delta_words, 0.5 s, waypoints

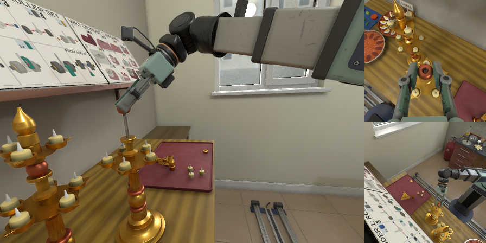R -136 47 373, -67 67 -31, -42 0 91, 29. Camera 403, -1 25 97, 100 6 0

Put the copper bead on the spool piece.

R down 56 tipaway 0 close 9
